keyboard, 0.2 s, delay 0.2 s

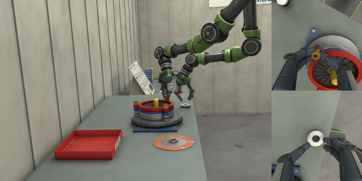R 279 458 1886, 9 100 1, 99 -9 13, 33, tips 0 -26 145, 12 25 147, -12 25 147. L 151 393 1695, -2 100 8, 22 8 -97, 10, tips 0 14 144, 12 -12 145, -12 -13 145. Base. Camera 519, -1 20 98, 100 6 0

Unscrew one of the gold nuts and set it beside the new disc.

L> w1 q25 x9
